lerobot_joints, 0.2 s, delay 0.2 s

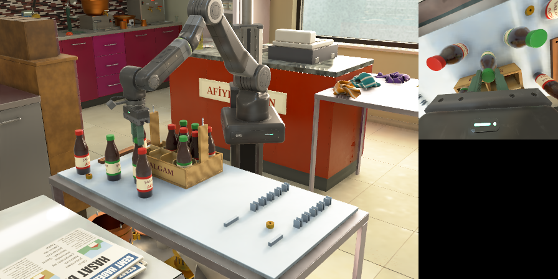R joints 42 53 63 0 64 15, 477 -459 176, 0 0 -100, -84 -55 0, 28. Torso joints 499. Base. Camera 1999 -257 724, -94 3 -34, 4 100 -2
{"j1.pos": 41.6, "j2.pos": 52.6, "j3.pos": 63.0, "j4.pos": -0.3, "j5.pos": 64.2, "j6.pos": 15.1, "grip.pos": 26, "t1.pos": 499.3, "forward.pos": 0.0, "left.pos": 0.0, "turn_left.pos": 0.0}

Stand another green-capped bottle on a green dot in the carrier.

{"j1.pos": 41.6, "j2.pos": 52.1, "j3.pos": 62.5, "j4.pos": -0.3, "j5.pos": 65.3, "j6.pos": 15.2, "grip.pos": 0, "t1.pos": 499.4, "forward.pos": 0.1, "left.pos": 0.1, "turn_left.pos": 0.0}
